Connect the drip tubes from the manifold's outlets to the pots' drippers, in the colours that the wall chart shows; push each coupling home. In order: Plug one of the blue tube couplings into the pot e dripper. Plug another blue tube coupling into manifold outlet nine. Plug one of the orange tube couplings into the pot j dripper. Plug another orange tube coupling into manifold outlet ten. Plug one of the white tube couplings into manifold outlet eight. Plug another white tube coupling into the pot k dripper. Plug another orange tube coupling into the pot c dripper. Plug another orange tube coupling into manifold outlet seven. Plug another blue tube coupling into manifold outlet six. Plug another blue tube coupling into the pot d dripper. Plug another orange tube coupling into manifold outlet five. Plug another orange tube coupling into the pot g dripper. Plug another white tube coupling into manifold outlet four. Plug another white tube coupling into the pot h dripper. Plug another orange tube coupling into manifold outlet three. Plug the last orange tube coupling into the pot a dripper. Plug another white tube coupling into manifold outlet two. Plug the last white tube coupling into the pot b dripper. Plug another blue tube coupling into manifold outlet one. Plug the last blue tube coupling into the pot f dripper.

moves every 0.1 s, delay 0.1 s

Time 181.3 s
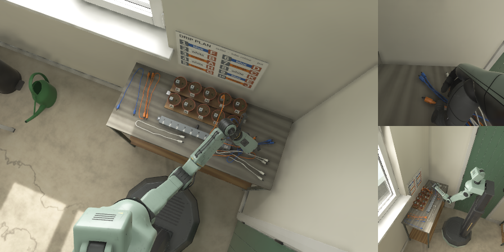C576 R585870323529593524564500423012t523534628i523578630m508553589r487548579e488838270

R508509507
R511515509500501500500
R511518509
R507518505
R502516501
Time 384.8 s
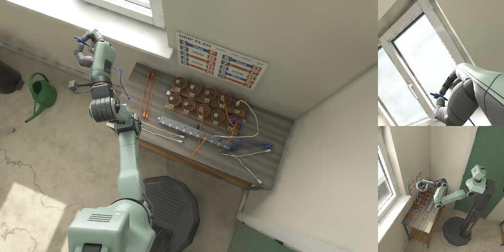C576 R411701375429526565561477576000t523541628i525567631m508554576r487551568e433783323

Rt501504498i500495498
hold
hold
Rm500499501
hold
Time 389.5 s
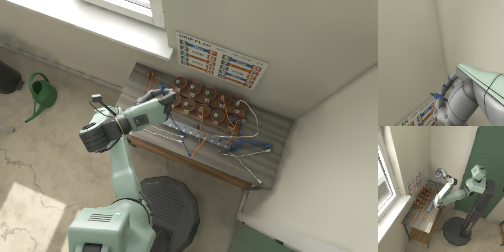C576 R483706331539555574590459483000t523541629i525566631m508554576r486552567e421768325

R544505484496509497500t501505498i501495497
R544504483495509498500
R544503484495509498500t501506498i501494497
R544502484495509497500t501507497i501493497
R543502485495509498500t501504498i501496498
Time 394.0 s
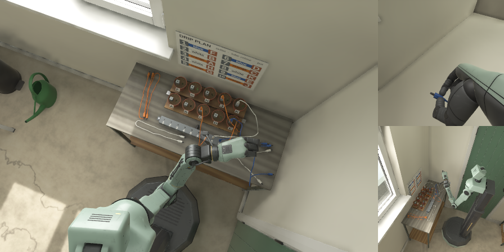C576 R566777298588547498547413514000t523541629i525566631m508554576r487551568e469842251

R462535502487498503500
R464537506486497503500
R467539509485497503500
R469541513485496503500
R470542516484495503500
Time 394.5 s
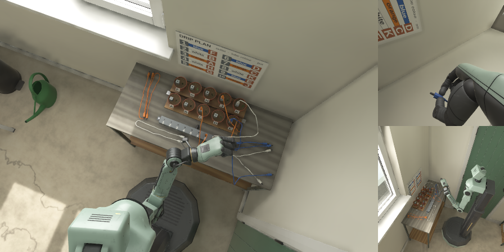C576 R544799301587549489549423542000t524541629i525566631m508554576r487551568e451846229

R472542518483495502500
R473542520483494501500
R474542522483494501500
R475540523483493501500
R476539524484492501500
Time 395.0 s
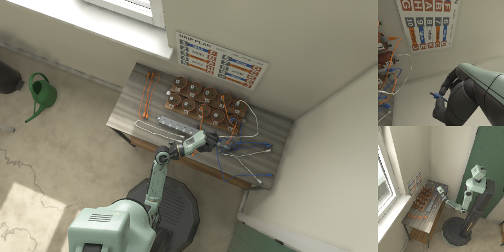C576 R529822312588545483543442569000t524541629i525566631m508554576r487551568e449845220

R477538526484492502500
R477538527484492501500
R477536527484492501500
R478536527484491501500
R479535527485491501500
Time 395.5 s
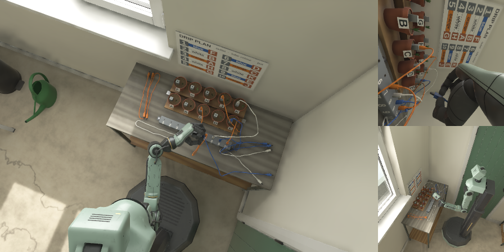C576 R518840325590540483532464587000t524541629i525566631m508554576r487551568e451845222

R480533526485491500500
R483531523486491500500
R488527519489492501500
R496520511492494501500
R505513503495496500500
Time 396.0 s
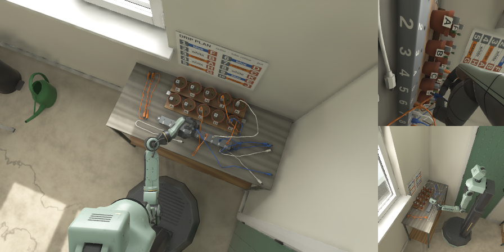C576 R509857337593536488518487598000t524541629i525566631m508554576r487551568e452846228

R510508498
R511505496t501508496i501492496r500501499
R510503496t500505497i500495497m500501499
R507501497t500504498i500496498
R503500498
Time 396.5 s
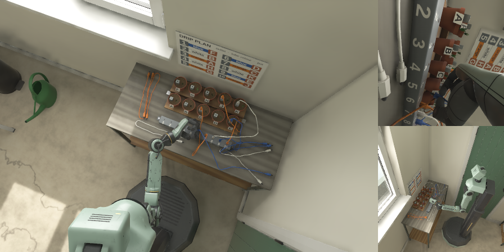C576 R514860336593535489515490598000t524541629i525566631m508554575r487552567e451846226

hold
R500500500m500499501
hold
hold
hold
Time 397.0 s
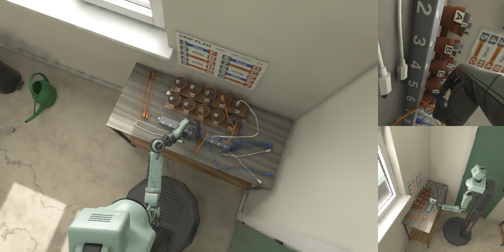C576 R515860336593535489515490598000t524541629i525567631m508554576r487552567e451846226

hold
hold
R501504500500500501500
R503508499
R503510499
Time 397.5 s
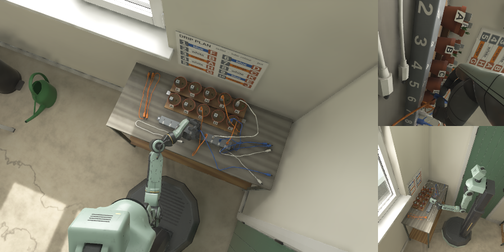C576 R515861336593536489515490598000t524541629i525567631m508554576r487552567e451846226

R502510499
R501508499
R500507500
R500504500
hold
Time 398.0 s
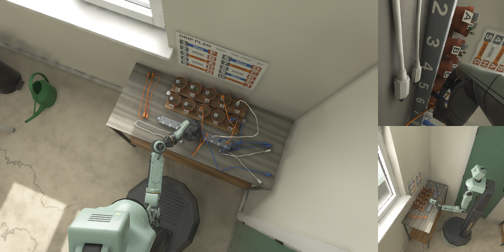C576 R516866336593536489515490598000t523541629i525567631m508554576r487552567e451845226

Rt501506497i501495497r500499501
Rt501507497i501494497
Rt501508497i501493496
R499501500t502511495i502490494
R497501501t503518490i504483489m500500501r500500501
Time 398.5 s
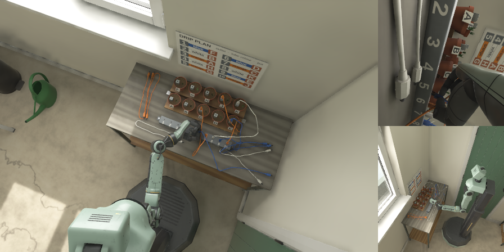C576 R516866335593536489515490598000t523541629i525567631m508554576r487551568e451845226

R495500502t504525485i506477484
hold
R498501501t504526484i506476483m500500499r500500499
R498505501
R498509501
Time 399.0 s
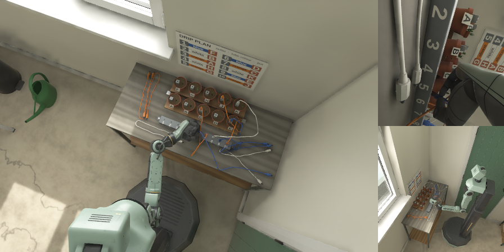C576 R515866336593536489516490598000t523541629i525566631m508554576r487551568e451845226

R499507501
R498503502t503520489i504481488
Rt501507497i501493496
R499502501t501500500i500501500
Rt501499500
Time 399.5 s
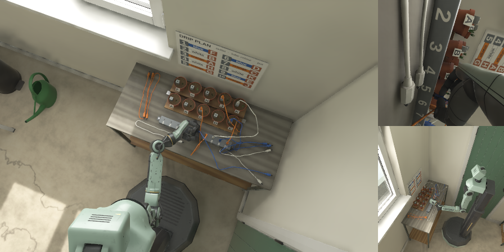C576 R514867336593536489515490598000t521541629i524566632m508554576r487551568e451845226

Rt501499500
Rt500498500i500501500
Rt500496500i499503500
Rt500494499i499508499m500499504r500499504
Rt500496500m500499508r500498507
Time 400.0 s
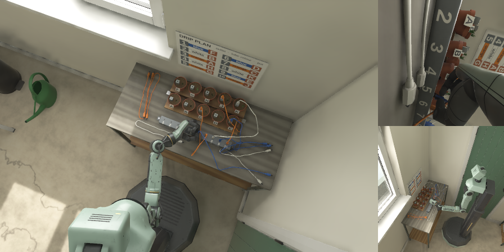C576 R514868336593536489515490598004t522538629i524569632m508553576r487551568e451846226

Rt500499500i500504499m500499510r500497508
R501500500t500502500r500499507
R503498500t500503500m500500505r500499505
R504497499m500500503r500500503
Rm500500503r500500502
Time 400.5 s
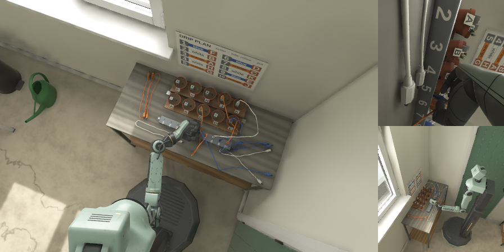C576 R515867336593536489515490598007t522537629i524575631m508552587r487548578e451846226

hold
hold
Rt500502500i500496500
Rt500504500i500495500
Ri500495500
Rt500499500i501495500
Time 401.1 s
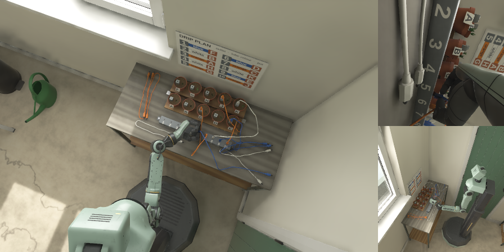C576 R515867336593536489515490598002t522540629i524571631m508552589r487548580e451845226

Ri501495500
Rt501504497i501495497m500500499r500500499
Rt502516493i502487492m500500497r500500497
Rt503525487i504480486m500500496r500500496
Rt504526485i505478485m500500496
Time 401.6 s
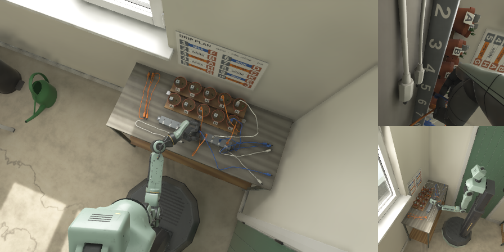C576 R515867336593536489515490598000t522541628i525567630m508552588r487549578e451845226

Rt504525486m500500496r500500497
R500502500m500500496r500500497
R500506499t504525485i505477484m500500496r500500497
R500509499t504526485m500500496r500501497
R499509499m500500496r500501497
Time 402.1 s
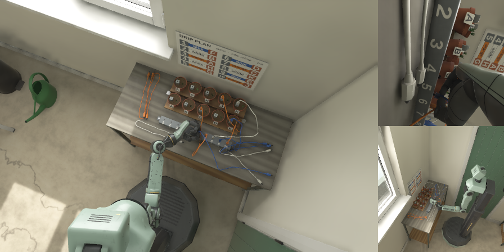C576 R515867335593536489515490598000t521543628i525567631m508552581r487549572e451845225

R500509498
R503510498m500501497r500501497
R503510498
R501510498
R500510498m500501499r500502498
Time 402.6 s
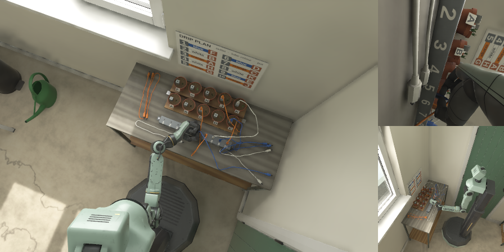C576 R515869335593536490515489598000t521543628i525568631m508553576r487550569e451845225

R501511498
R502511498
hold
hold
R502506499
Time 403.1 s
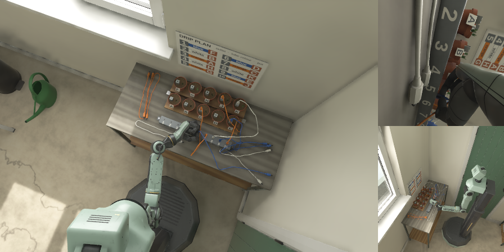C576 R515869335593536490515489598000t519544628i524568631m508554576r487552567e451845225

R502503501t505519490i504481488
R501503501t501507497i501493497
Rt499500500i499500500
Ri500501500
R502503500t500499500i500501500
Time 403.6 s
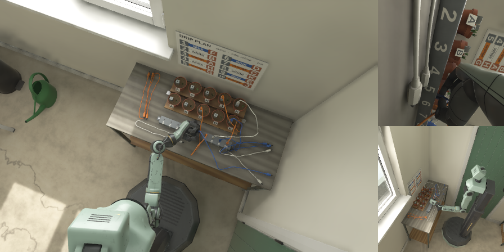C576 R515869336593536489515490598000t518542628i524569631m508554576r487552567e451846226

Ri500501500
Rt501497500i499503500
Rt502494500i499508499m500499504r500498504
Rt503493501i499508499m500499507r500498506
Rt503496500i500504499m500500507r500499506
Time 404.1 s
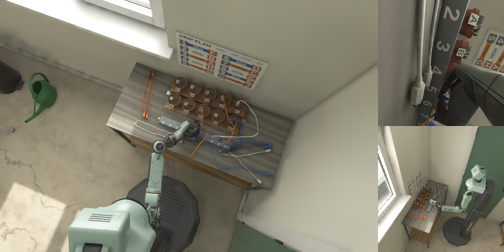C576 R515870336593536489515490598007t520537628i524575631m508553578r487551569e451846226

R499499500t502498500i500502500m500500507r500499507
R496497501i500501500m500500506r500499506
R492495501m500499505r500498505
R488491501m500499503r500499503
R485488501
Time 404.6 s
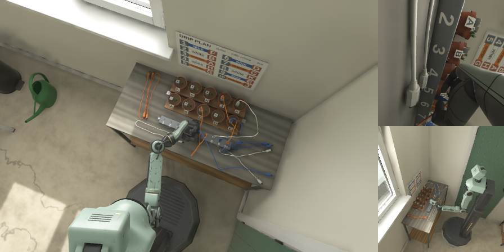C576 R513868336593536489515490598012t522534628i523578630m508553588r487549579e451845226

R486488502
R489490502m500500501
R494494501
hold
hold
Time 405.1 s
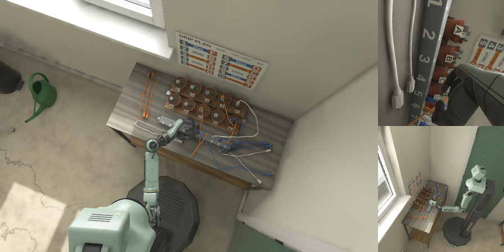C576 R507863337593536489515490598012t522534628i523578630m508552590r487548579e452846226

R499495501502502500500
R498488501505504501500
R498483500508507501500
R500481500511509501500
R502480500513510500500
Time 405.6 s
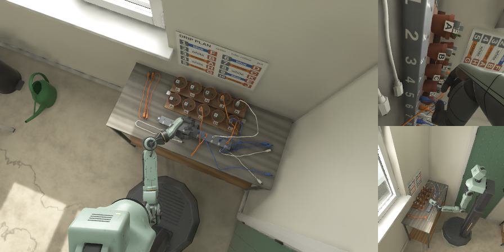C576 R506858336591538485523481595012t522534628i523578630m508552590r487548580e452846229

R505480500513510500500
R508482499514510501500
R511484499514511500500
R514486498514511500500
R516487498514510500500
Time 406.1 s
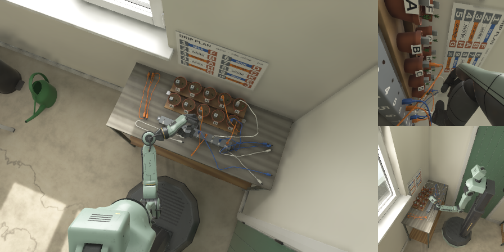C576 R510848336587544479541458581012t522534628i523578630m508552590r487548580e452846235

R518488497515510499500
R520490495515510499500
R522491494514510499500
R524492494514510499500
R525493492514510500500
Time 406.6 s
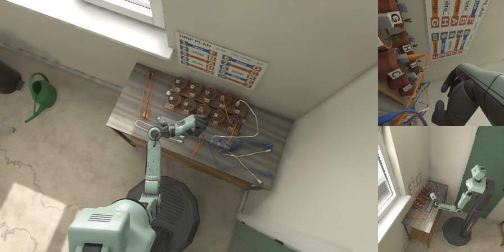C576 R521842333583550476554438556012t522534628i523578630m508552590r487548580e452845241

R526494491514511499500
R526495489514511499500
R527496488515510499500
R527497488514510499500
R527498486514511499500
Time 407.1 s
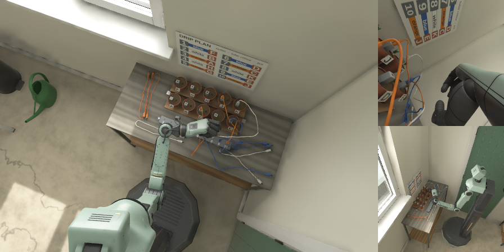C576 R536840327578557475562426525012t522534628i523578630m508552590r487548580e455844247

R526498485514511500500
R526499485513511500500
R525500484513512500500
R524501484514512500500
R524502484513512500500
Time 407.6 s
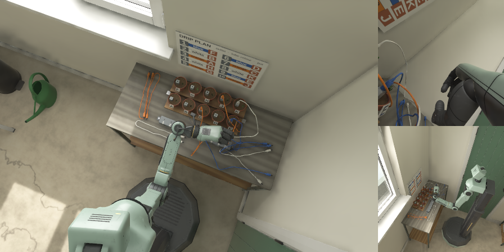C576 R550840319573564474564423491012t522534628i523578630m508552590r487548580e459843252

R524502484513512499500
R522503483513512500500
R521504484512512500500
R521505485512512500500
R520506485512513501500
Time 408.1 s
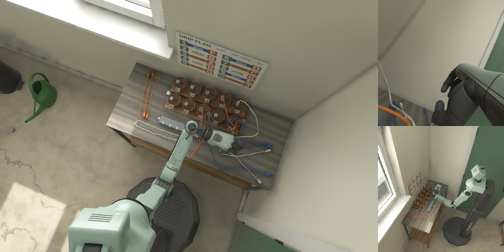C576 R563842310567570475557430458012t522534628i523578630m508552590r487548580e465841258

R520506485512513501500
R520507486512513501500
R519508486511513501500
R519507487511514501500
R518508488511514501500
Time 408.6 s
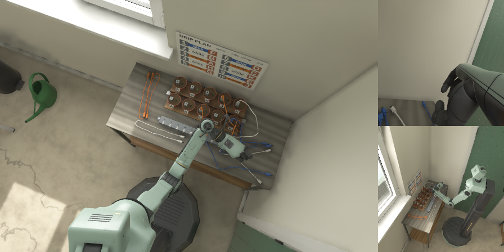C576 R575847301559577476542445428012t522534628i523578630m508552590r487548580e476837265

R518509487511514501500
R519510487511514502500
R519510488511514502500
R518510488510514502500
R518511487510514502500
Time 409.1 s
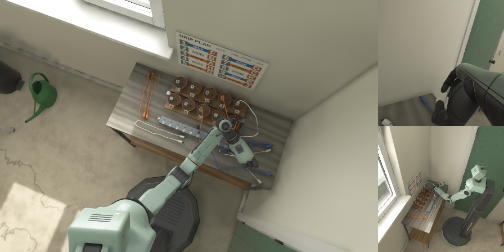C576 R584852295552583478523462411012t522534628i523578630m508552590r487548580e486832270

R518512487510514502500
R518513487510514502500
R517514486510514502500
R516515486511514502500
R515515486511514502500
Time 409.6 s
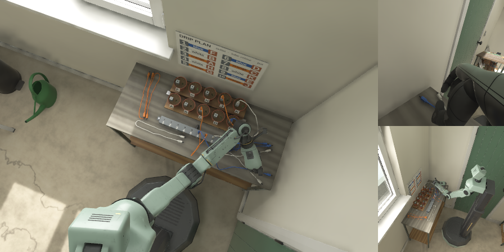C576 R594861287543589482495482402012t522534628i523578630m508552590r487548580e501823272

R514515486510513502500
R511515487509512502500
R509513489509510502500
R506510493507507501500
R504507495505505501500
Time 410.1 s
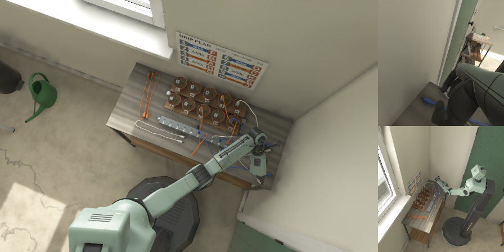C576 R600869281537592488474498403012t522534628i523578630m508552590r487548580e511817271

R502503497
hold
hold
hold
R505505499
R510510498500499500500
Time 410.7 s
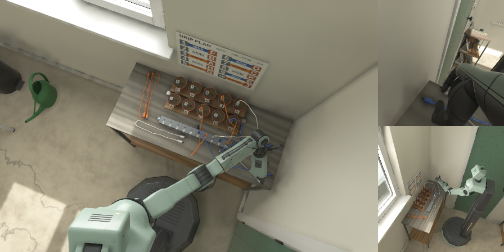C576 R600870280536593490472500404012t522534628i523578630m508552590r487548580e512816270

R514515496500498500500
R515518496500498500500
R509518497
R503515500
R500512500
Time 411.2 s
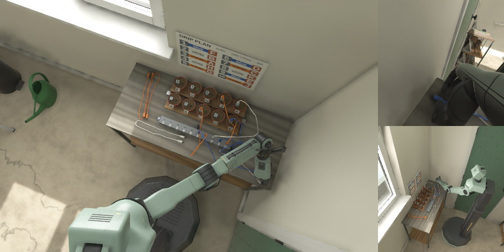C576 R607879278536593490474500403012t522534628i523578630m508552590r487548580e518809271

R500508500
R500505500
Rt500499501
hold
Rt500502501i500497501
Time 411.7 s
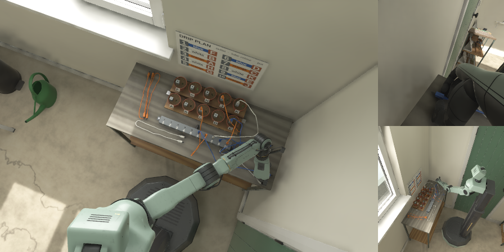C576 R607881278537593491474500403011t522535628i523578630m508552590r487548580e519809272

Rt500504501i500496501
Ri500496501
Ri501495501
Ri501495500
Rt500502500i501495500
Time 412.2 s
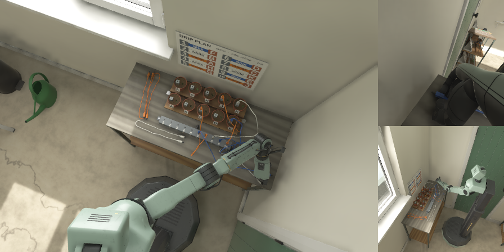C576 R607881279537593491474500403006t523538628i524574630m508552590r487548580e519809272

Ri500495500
Rt499502501i500496501
Rt499498501i499500500
Rt500502499i500498498m500500499r500500499
Rt500506497i501495496m500500496r500500496
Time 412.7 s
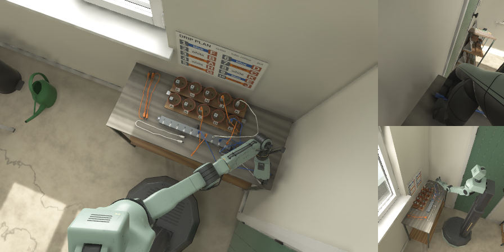C576 R607881278537593491474500403002t523539628i524568631m508552590r487548580e519809272

Rt501508497i502492496
R499500499i501493497m500500496r500500496
R499494499t500508498i501493498m500500496r500500497
R499486500t500507498i501494498m500500496r500500497
R499478500t500504499i501496499m500500496r500501497
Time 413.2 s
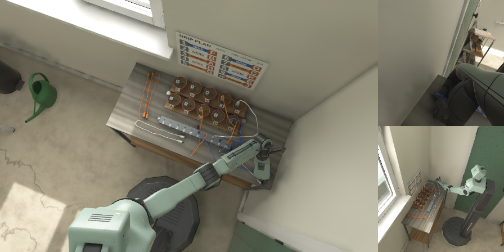C576 R607881278536593490474500403000t523541627i525567630m508552584r487549574e519809271

R499477500t500503500i500497499m500500496r500501497
R500481500t501504499i501496498m500500496r500501497
R500487500t501505498i501495497m500500496r500501497
Rt501504498i501496498m500501497r500501497
R500499500i500497498r500501498
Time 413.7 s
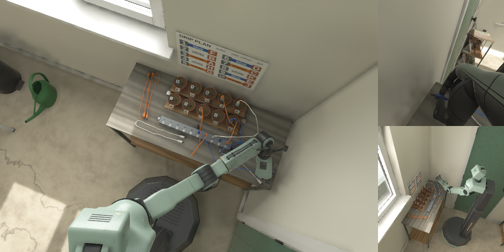C576 R607870278536593491475500403000t522541628i525567630m508552578r487550570e517812270

Rm500502499r500501499
Rt501503499
hold
R500499500500499500500
R499494502498497499500
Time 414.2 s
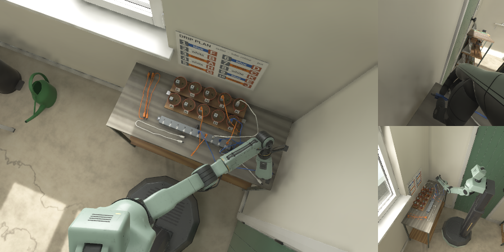C576 R607870278536593490474500403001t522540628i525568630m508554576r487551568e517812270

R498488505496494498500
R497480509495491497500
R496475510493489497500t501504498
R496471511491487496500
R495469512491486496500t501505498i501495498
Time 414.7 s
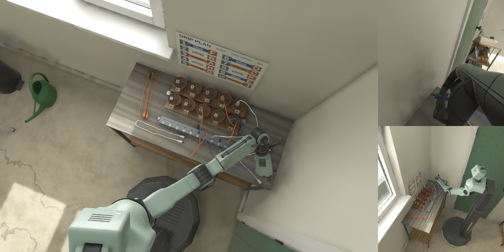C576 R606862282541591489488493401001t523540628i525568630m508554576r487551568e511816271

R494467513491485495500t501506498
R494466513490485495500t501507497i501494497
R494467513490485495500t501508496i501493496
R494467513490485495500t501508496i501492496
R494466512490485495500
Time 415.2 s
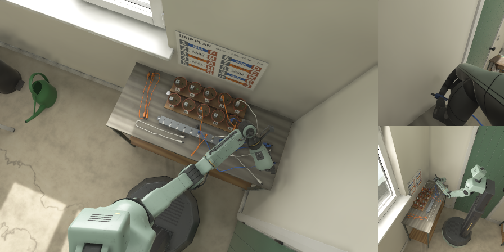C576 R603843289552585487515476404001t523541628i525567630m508554576r487551568e501823271

R494465513490485496500t501509496i502491496
R493465513491485496500
R493466513491485495500
R493466513490485495500
R492467513490485496500
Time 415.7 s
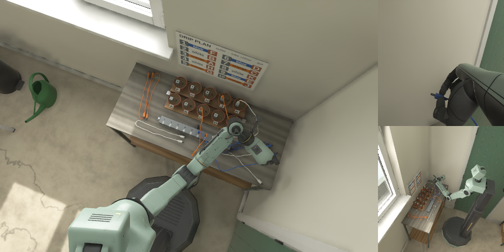C576 R600822296563577489540456420000t522541628i525567630m508554576r487551568e492829270

R492467513491485495500
R492468512491485495500
R491470513490485495500
R491471513490485495500
R491473513490485495500
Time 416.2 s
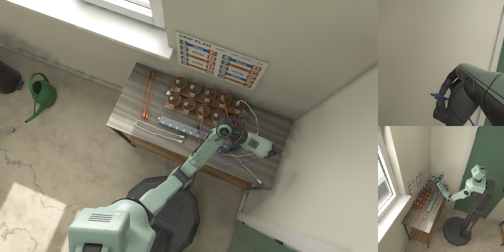C576 R595804304571570494556439444000t522541628i525567630m508554576r487551568e487832268

R490475514490486495500
R490477515490486494500
R490480516490486494500
R489484516489486495500
R489486517489486495500
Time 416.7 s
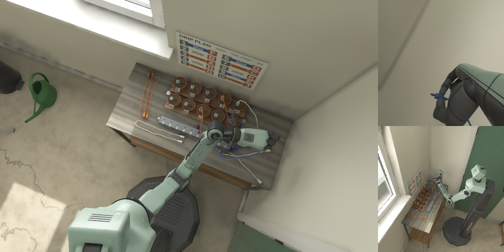C576 R590792311577563500560426470000t522541628i525567630m508554576r487551568e483834267

R489489518490486495500
R488493518490486495500
R488495519489486495500
R488498519489487495500
R487502519489487495500
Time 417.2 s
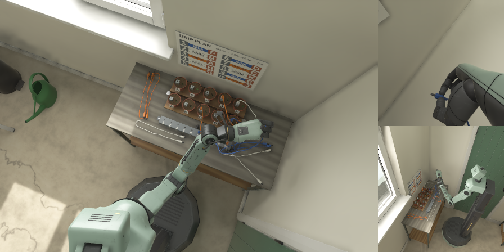C576 R584786322582557508557418503000t522541628i525567630m508554576r487551568e479836263

R487505519488487495500
R487508518488487495500
R487511518488487495500
R486514517488487496500
R486516516488487496500
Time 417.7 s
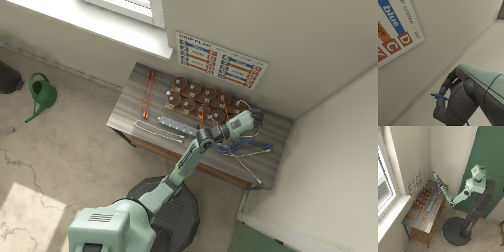C576 R577789333584551515544417535000t522541628i525567630m508554576r487551568e475839259

R485519516488488495500
R485522515488488495500
R484524515487488495500
R484524514487488494500t503510496
R483526513488488494500
